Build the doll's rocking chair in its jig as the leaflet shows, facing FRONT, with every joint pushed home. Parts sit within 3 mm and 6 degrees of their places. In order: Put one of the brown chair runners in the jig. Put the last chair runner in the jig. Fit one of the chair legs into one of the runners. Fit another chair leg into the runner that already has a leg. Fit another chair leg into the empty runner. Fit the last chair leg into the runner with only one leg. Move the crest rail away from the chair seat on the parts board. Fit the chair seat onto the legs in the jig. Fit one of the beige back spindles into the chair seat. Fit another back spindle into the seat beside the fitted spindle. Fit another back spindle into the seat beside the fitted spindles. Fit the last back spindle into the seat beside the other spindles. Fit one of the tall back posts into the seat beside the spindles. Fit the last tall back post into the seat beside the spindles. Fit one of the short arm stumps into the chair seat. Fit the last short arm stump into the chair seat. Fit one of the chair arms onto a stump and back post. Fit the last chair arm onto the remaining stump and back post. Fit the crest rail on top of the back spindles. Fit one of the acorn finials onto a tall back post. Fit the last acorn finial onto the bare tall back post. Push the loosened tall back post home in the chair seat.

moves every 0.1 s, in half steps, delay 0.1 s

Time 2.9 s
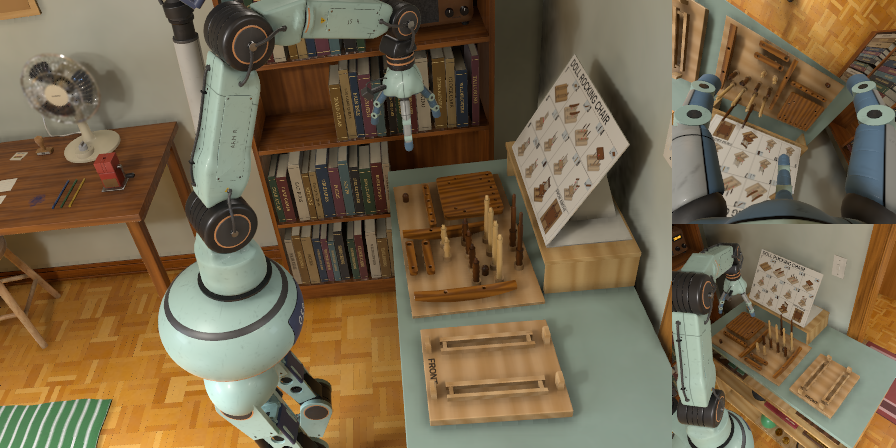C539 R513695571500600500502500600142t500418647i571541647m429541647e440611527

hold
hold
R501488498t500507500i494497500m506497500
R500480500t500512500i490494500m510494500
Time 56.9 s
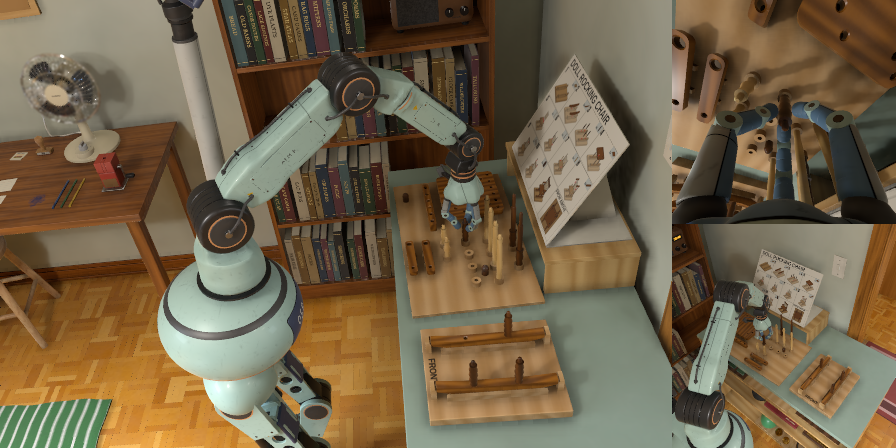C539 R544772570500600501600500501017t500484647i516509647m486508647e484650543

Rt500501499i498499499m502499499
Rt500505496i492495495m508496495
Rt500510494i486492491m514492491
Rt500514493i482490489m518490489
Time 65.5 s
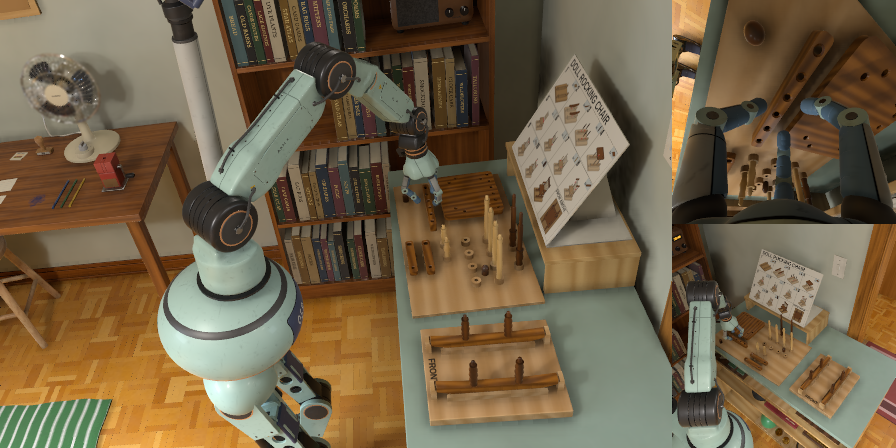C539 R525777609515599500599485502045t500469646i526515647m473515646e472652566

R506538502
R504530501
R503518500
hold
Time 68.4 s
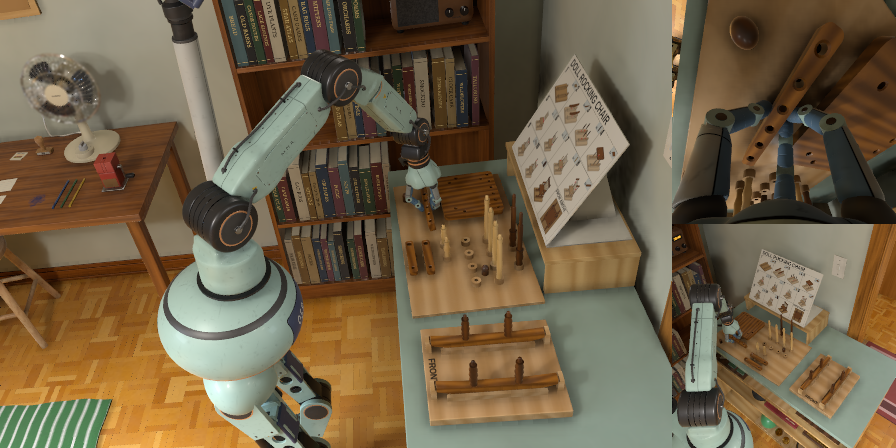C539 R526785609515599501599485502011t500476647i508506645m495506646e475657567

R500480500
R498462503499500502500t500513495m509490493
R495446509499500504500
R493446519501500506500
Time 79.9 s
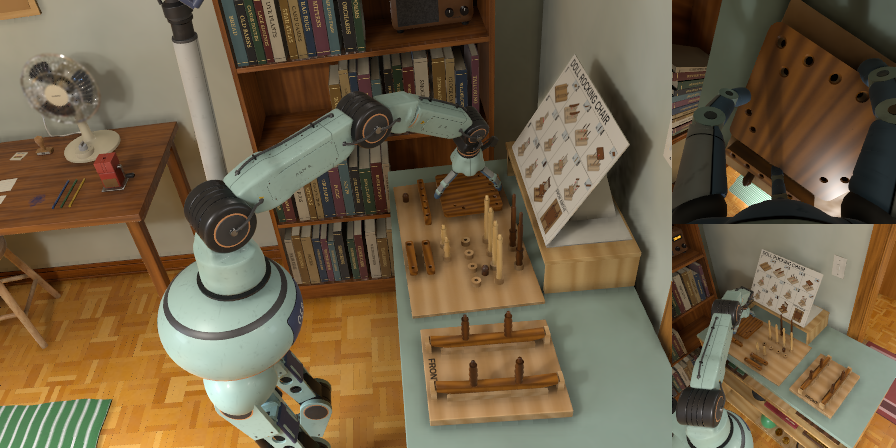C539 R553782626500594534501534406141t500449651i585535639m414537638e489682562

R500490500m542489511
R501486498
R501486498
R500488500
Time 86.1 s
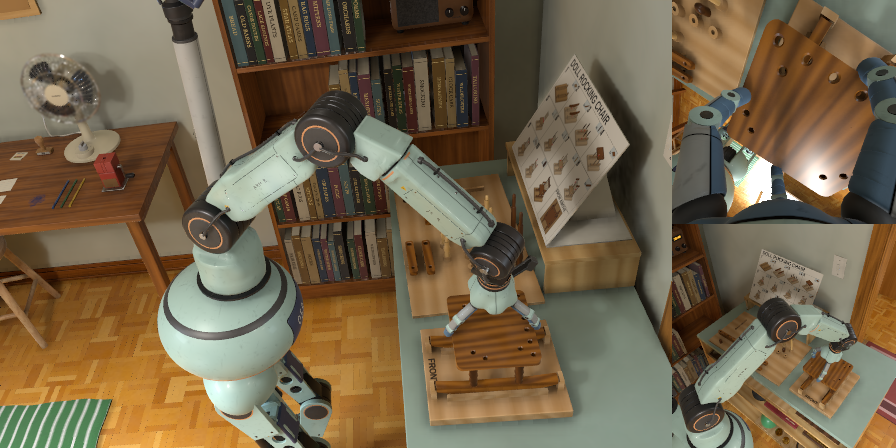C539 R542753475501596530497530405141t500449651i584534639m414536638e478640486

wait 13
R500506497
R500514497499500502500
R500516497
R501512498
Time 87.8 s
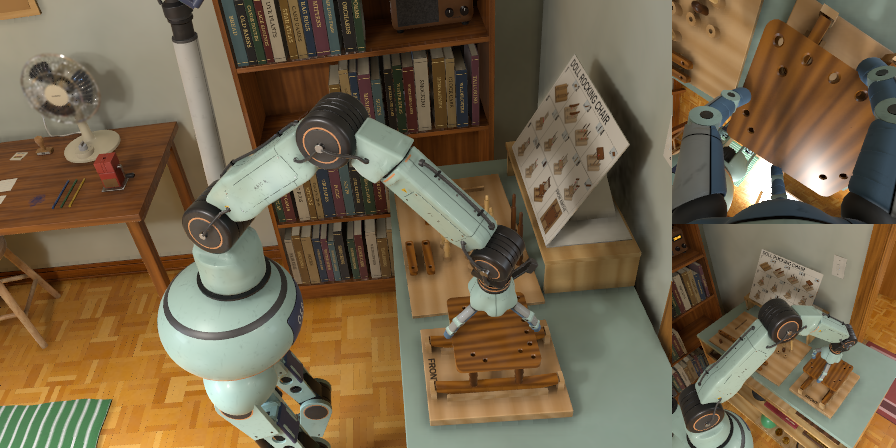C539 R542755475501596529497529404141t500449651i584534639m414536638e479641485

R500512500
R500512500
R500514500
R500512500
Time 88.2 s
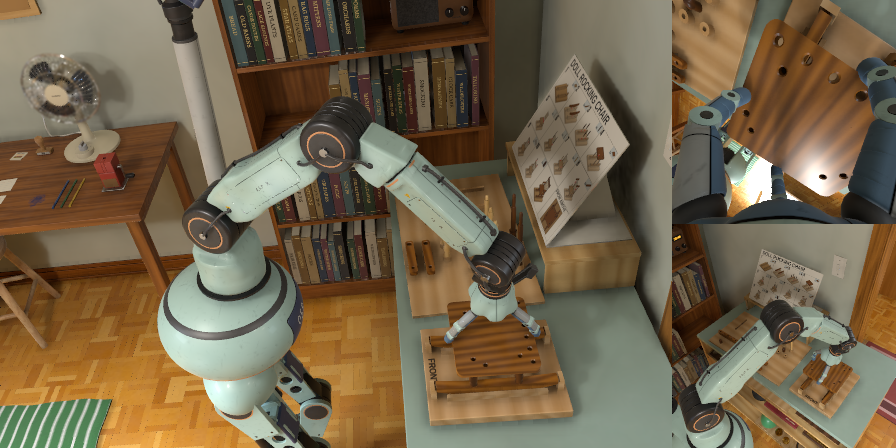C539 R542758475500596529497529404141t500449651i584534639m414536638e480643485

hold
Ri458491510
hold
R500502500
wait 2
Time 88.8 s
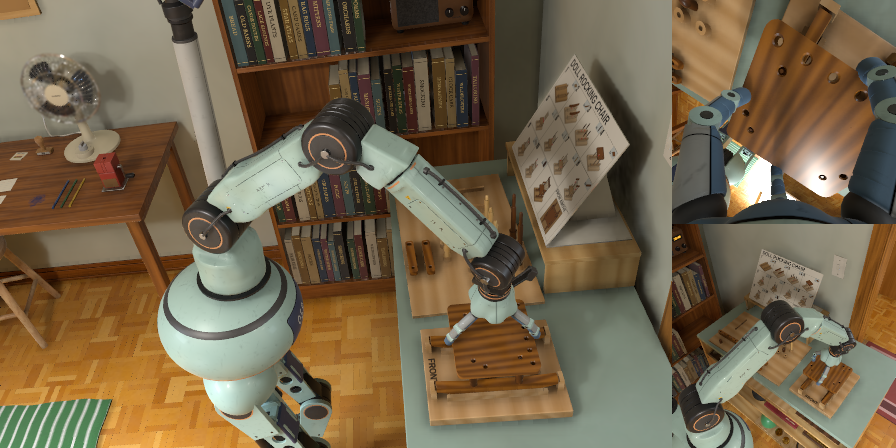C539 R542760475501596529497529404140t500449651i584533639m414535638e480643485

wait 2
Rt500498500i461489510m540489511
Rt500480497i475498509m526497510
Rt500455486i498512500m503510501
Rt500448478i510520491m491517492
Rt500461479i513520488m489518489
Ri513515487m489514488
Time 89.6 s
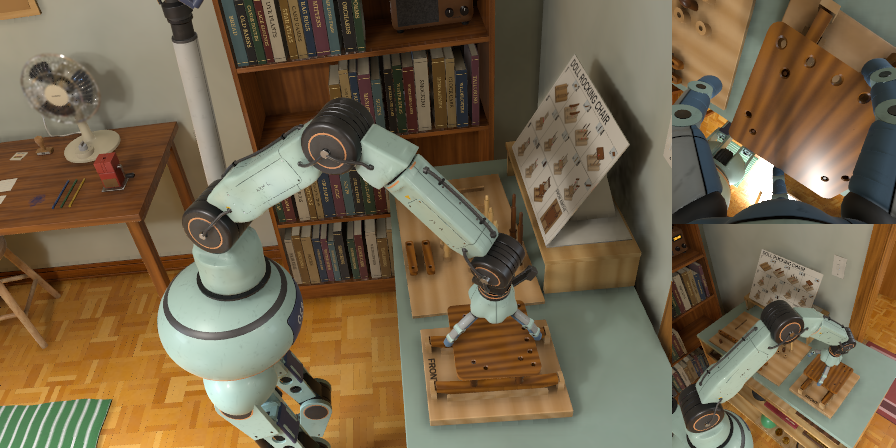C539 R542759475501596529497529404142t500410641i587542637m411543637e480643485

Ri505507493m496507493
Rt500498498i499502499m500502499
R500496500m502500502
R500482500
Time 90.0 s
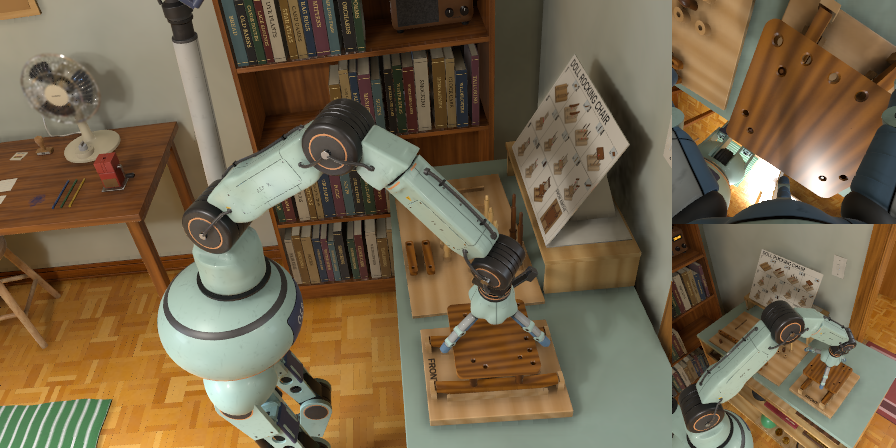C539 R542760475500596529497529404142t500392627i597556627m404555629e480644485

R500468500
R500466500i501500500
R500472500
R500484500
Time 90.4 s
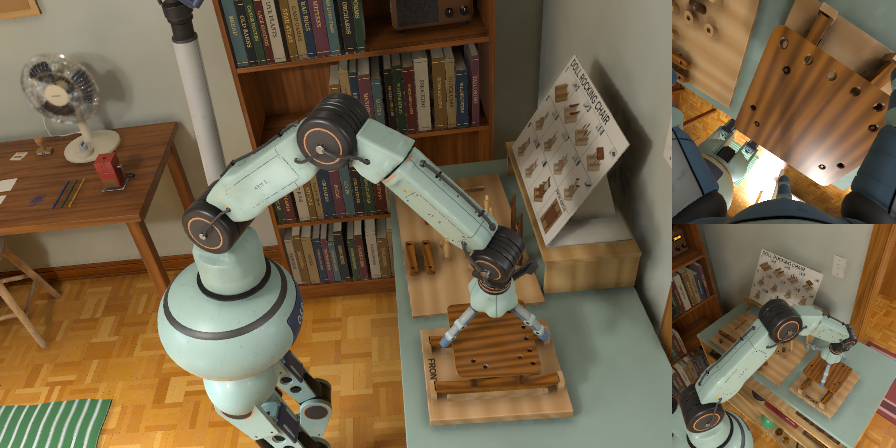C539 R542754475501596529497529404142t500391627i595555629m404556628e478641485

hold
hold
R500486500t500503503i497498502m503498502
R501470506498498499500t500512510i488493508m512493508
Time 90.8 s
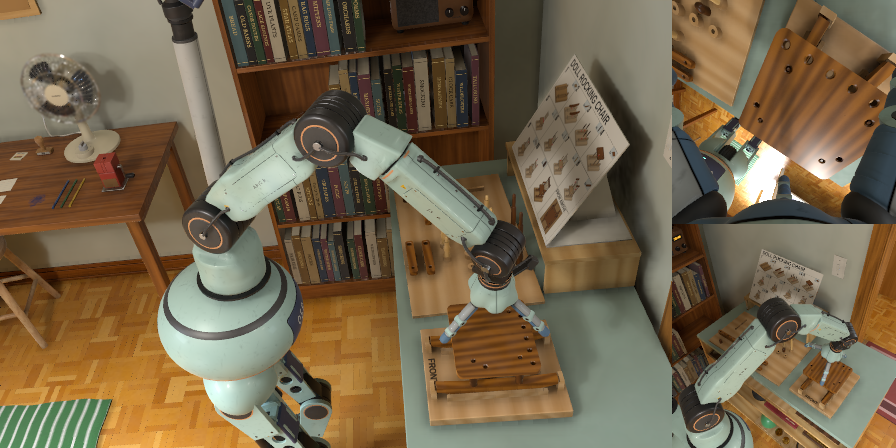C539 R542752475500596529497529404142t500391627i596555629m404556629e478640486

R506462522497494498500t500512510
R510460546496490499500t500513510i490495506m509495506
R517464573491478495500t500512508i491495506m508495506
R523472598486466492500t500511507i490494508m511494508
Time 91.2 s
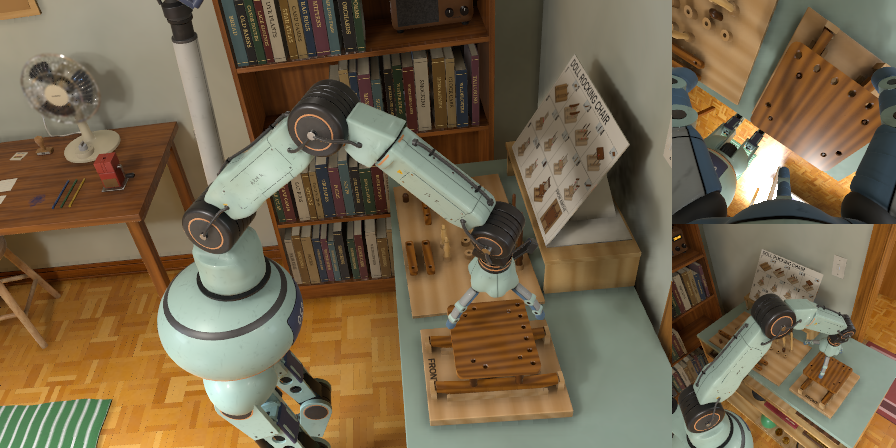C539 R543745480500596527501527404142t500403637i585549636m415549636e475636490

R524480610483458492500t500510506i491495507m511494508
R523484611482454491500t500508505i492495507m510494507
R524488612481450493500t500507503i490494504m510494504
R526492611482452494500t500506501i489494502m510494502
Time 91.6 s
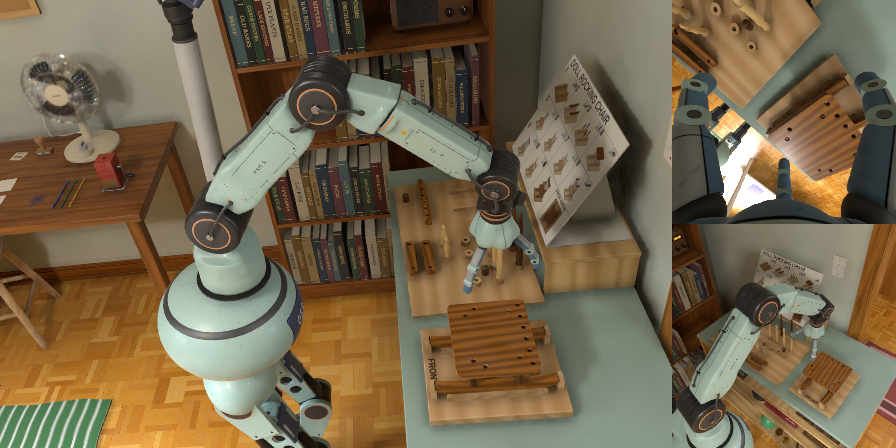C539 R549740502500599515532514406142t500416645i575543644m426543644e475631504

R528502608485458496500t500506500i489494501m511494501
R528510598487466497500t500505500i490494500m510494500
R525522575491478498500t500505500i489494500m510494500
R518530555496488499500t500509500i490494500m510494500
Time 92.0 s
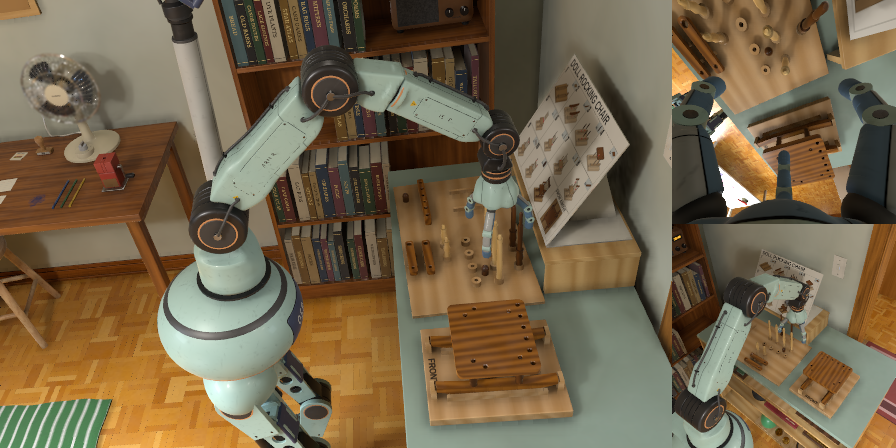C539 R555740525500600502561501420130t500424647i562536647m439535647e478634518

R511532529t500510500i490494500m510494500
R504528508500498500500t500509500i490494500m510494500
R500518500t500508500i489494500m510494500
Rt500508500i490494500m510494500
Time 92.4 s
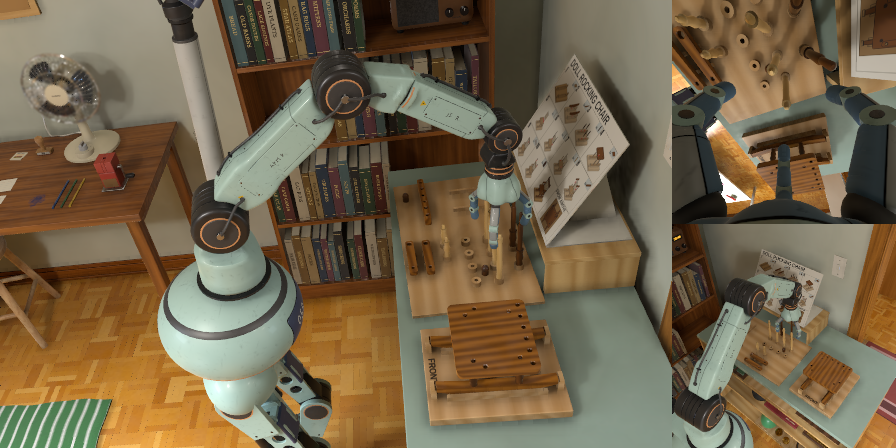C539 R558746533500600499565499424104t500434647i550529647m450528647e482640522

Rt500509500i490494500m510494500
Rt500509500i490494500m510494500
Rt500510500i490494500m511494500
Rt500510500i490494500m511494500
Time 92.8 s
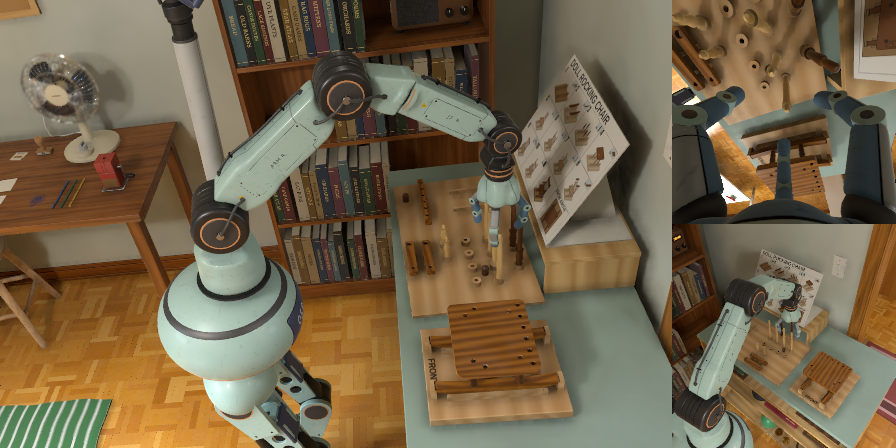C539 R557747533500600500565499424080t500445647i538522647m462522647e482640522

Rt500510500i490494500m511494500
Rt500512500i489494500m511494500
Rt500512500i490494500m507496500
Rt500512500i495497500m505497500
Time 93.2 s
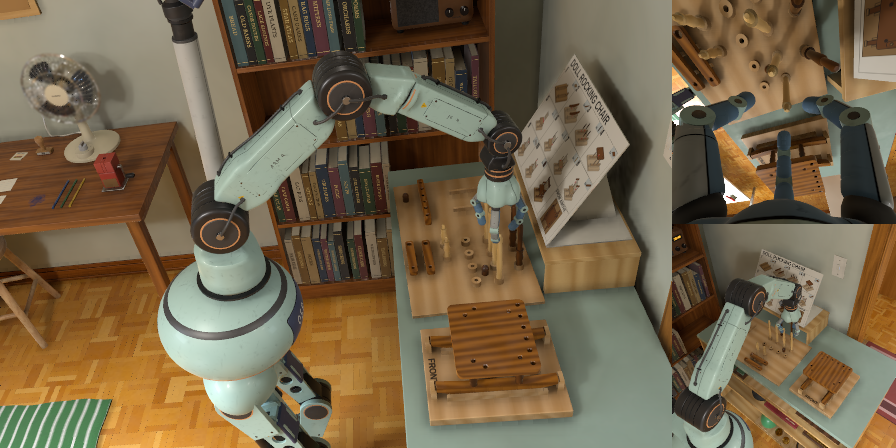C539 R557747533500600500565499424053t500457647i527515647m474515647e482640522

R502504501t500513500i496498500m504498500
R503514500501500498500t500513500i498499500
R503528500t500507498i489494496m511494496
R503540500t500504500i499499500m501499500
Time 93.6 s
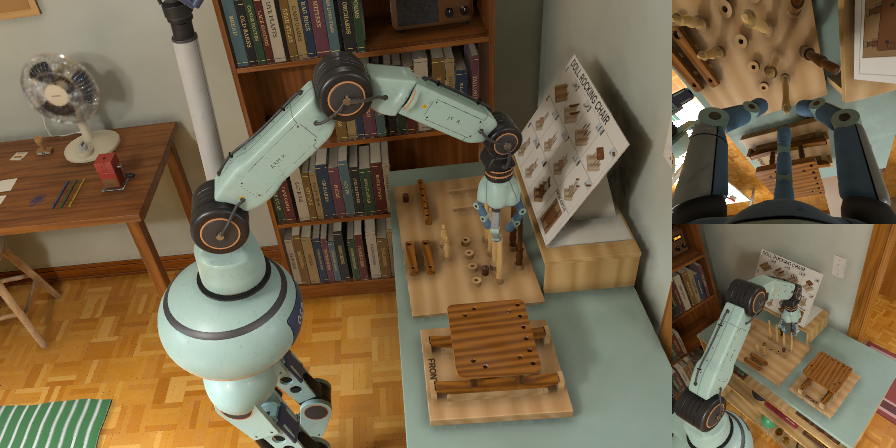C539 R558748533501600500565499424034t500473647i521512647m480512647e483640522

R502548501t500502500
R502546501
R500538500
R500528500i501501500
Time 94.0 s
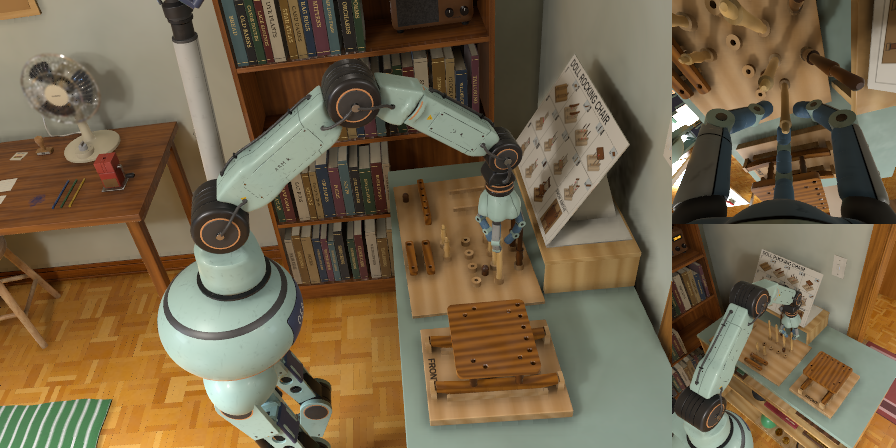C539 R558758533501600500565500424027t500477647i519510646m482510647e486645523

R500516500
hold
R500502500
hold
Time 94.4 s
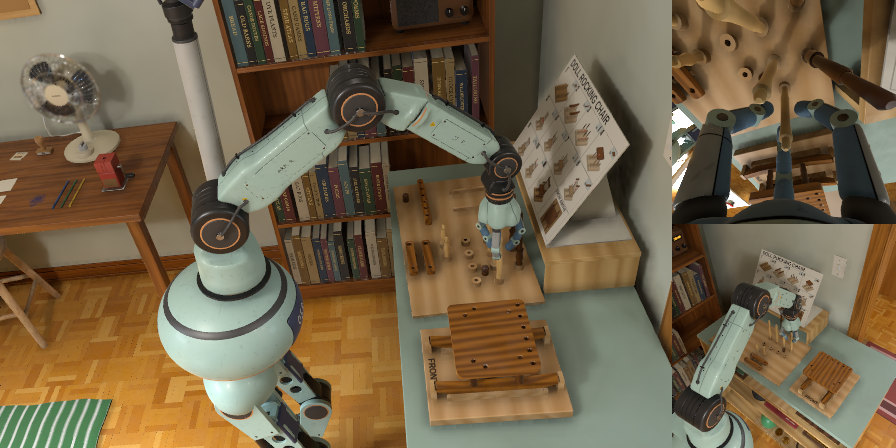C539 R558762533501600500565499424028t500478647i520511646m481511647e488647523

R500500500500498500500
hold
hold
Rt500505500i496498500m505497500
hold
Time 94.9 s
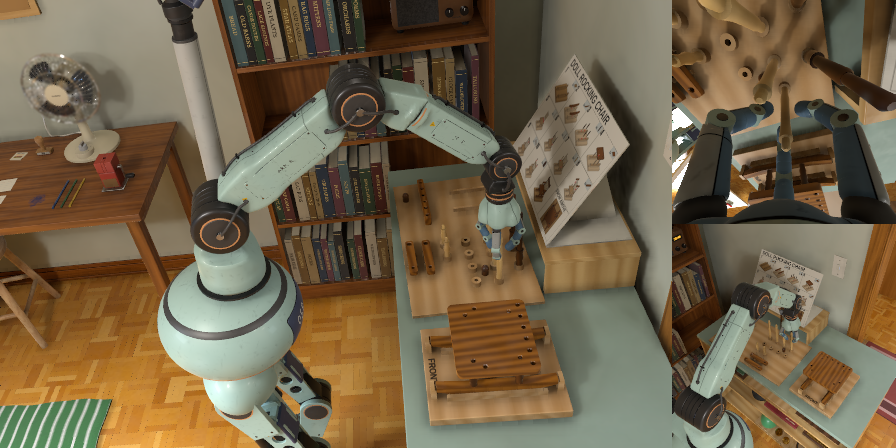C539 R558762533501600500566499425028t500478647i520511646m481511647e488647523

R500498500t500505500i496498500m505497500
Rt500505500i496497500m505497499
Rt500505500i496497500m505497500
Rt500505500i496497500m505497500
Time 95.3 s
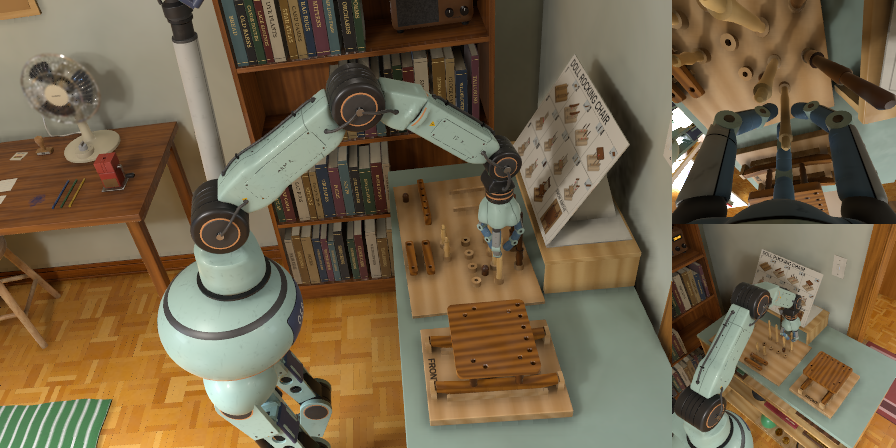C539 R558762533501600500566499425016t500484647i515509647m487507647e488647523

Rt500505500i495498500m505498500
Rt500501500i499500500m502499500
Rt500505497i493496496m507496495
Rt500509494i487492492m513492491
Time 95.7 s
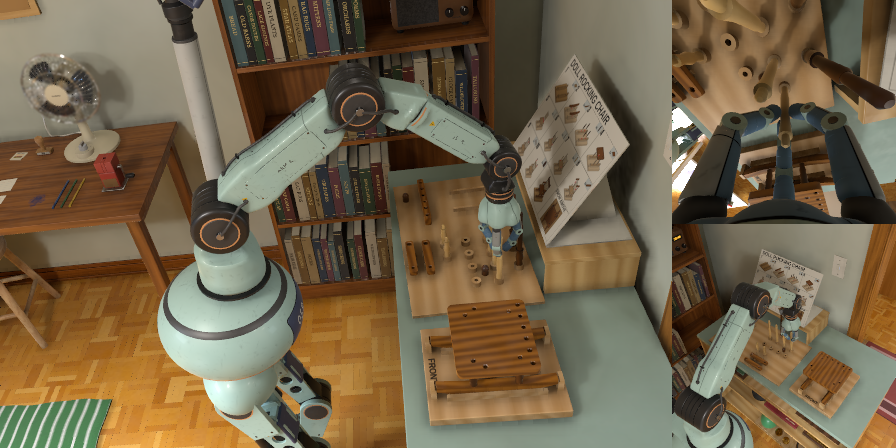C539 R558762533501600500566499425011t500487647i513508647m489506648e488647523

Rt500513493i483490489m517490488
Ri484491490
R500492500m516491490
R500476500
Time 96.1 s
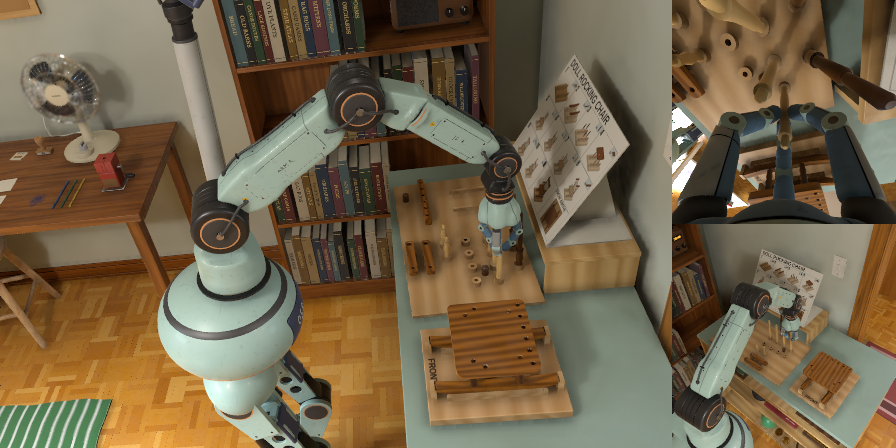C539 R558762533501600500566499425007t500488646i512506646m491505646e488647523

R500458497
R499446494
R500440477500496500500
R501436453500490500500
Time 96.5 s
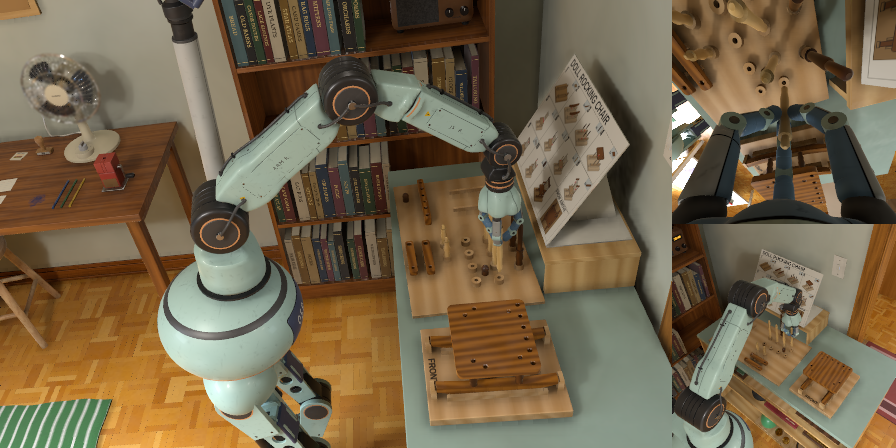C539 R558752532501600500566499425007t500488646i512507646m491505646e485643522

R502434426500482500500
R502438403500476500500
R502444390499472502500
R500448386499468502500
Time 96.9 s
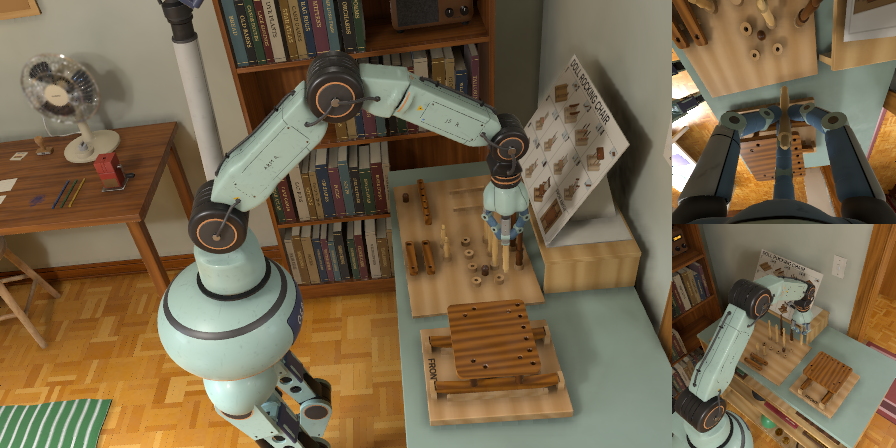C539 R558738514502600500577499436007t500488646i512507646m491505646e480636515

R499454383500466500500
R499460383500470500500
R499466380499474502500
R500474379499480502500
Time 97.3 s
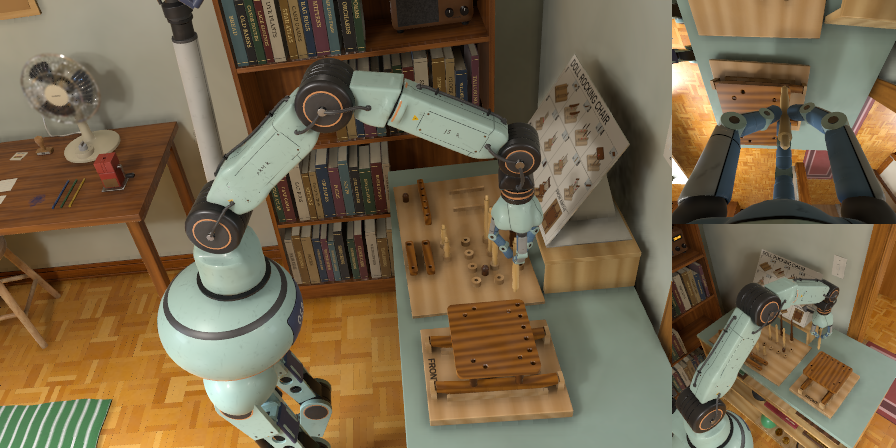C539 R558728488501600501590499456007t500488646i512507646m491505646e477634503

R499486383500488500500
R499496390498494499500
R499504410
R499512436
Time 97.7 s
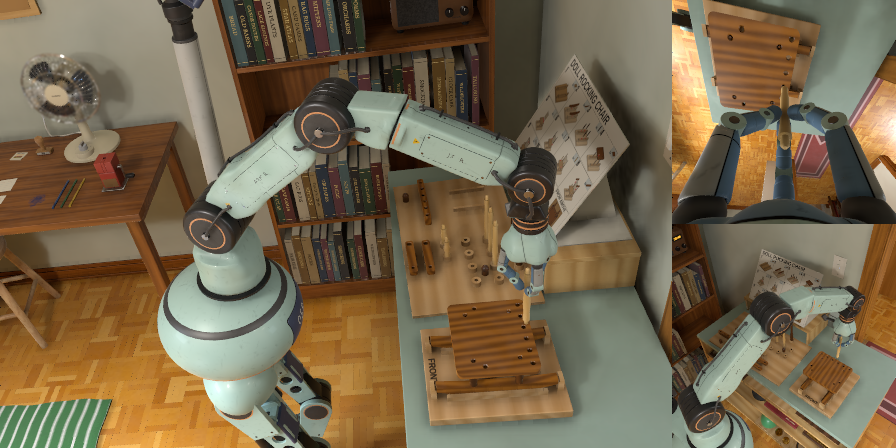C539 R557725463501600501593499463007t500488646i512507646m491505646e477637492

R499518462
R501524483
R500520497
R500510500
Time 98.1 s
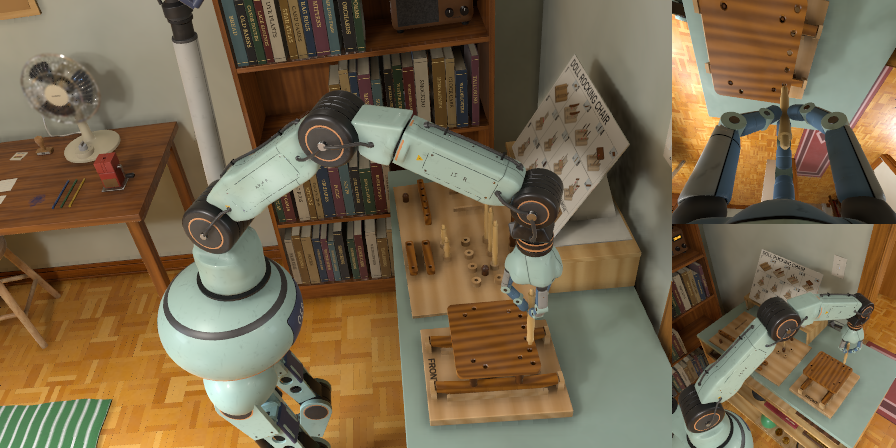C539 R557730455501600501593499463007t500488646i512507646m491505646e479641487

hold
hold
R503510500502500501500
R504518498503500502500
